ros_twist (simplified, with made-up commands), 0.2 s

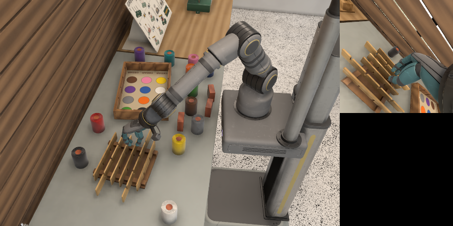R 493 265 947, 0 0 -100, 100 -8 0, 12, tips 13 27 104, 18 52 106, 3 52 105. Base. Camera 299 1022 1878, 6 -70 -71, -100 -9 0

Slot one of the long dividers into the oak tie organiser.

twist: {linear: {x: 0.000, y: 0.000, z: 0.000}, angular: {x: 0.00, y: 0.00, z: 0.00}}
gripper: {position: 0.012}
thumb: {thumb_x: 0.000, thumb_y: 0.000, thumb_z: 0.000}
index: {index_x: 0.000, index_y: 0.000, index_z: 0.000}
middle: {middle_x: 0.000, middle_y: 0.000, middle_z: 0.000}
cmd_vel: {linear: {x: 0.033, y: 0.018}, angular: {z: -0.05}}
